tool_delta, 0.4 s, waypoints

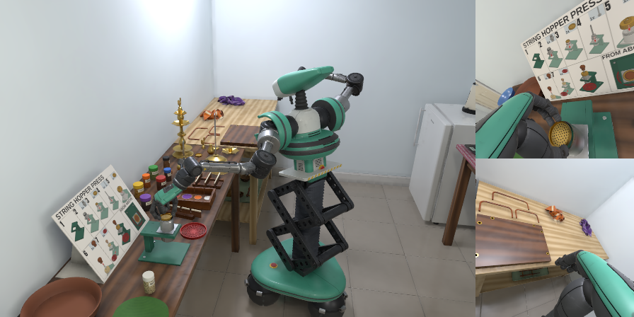R 306 682 2449, 0 100 0, -62 0 78, 96, tips 15 -12 123, 21 106 124, 4 106 125, -13 107 122, -28 104 102. L -277 788 1252, -5 100 1, 93 4 36, 37, tips 14 -16 124, 24 -67 125, 6 -68 125, -10 -43 56, -22 -42 51. Base. Camera 1748, 0 41 91, 100 0 0

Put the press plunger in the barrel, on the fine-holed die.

L500500500500500500530t495521499i499488502m500489503r500500500l501501501 B500500500
